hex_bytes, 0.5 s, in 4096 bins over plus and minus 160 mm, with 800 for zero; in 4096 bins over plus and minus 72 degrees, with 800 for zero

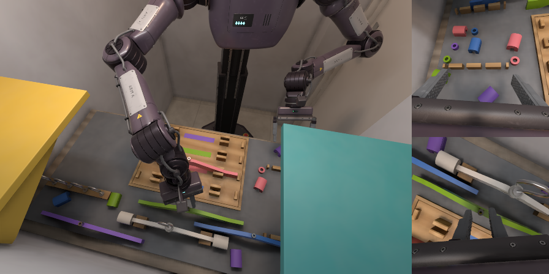R -62 606 133, 9 95 -29, -95 0 -32, 28. L 319 591 368, 2 71 -70, -95 24 21, 110. Base. Camera 1595, 0 84 54, 100 1 0

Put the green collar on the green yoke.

7DE8039368017FB800FFC8346C598886F779744000800800800
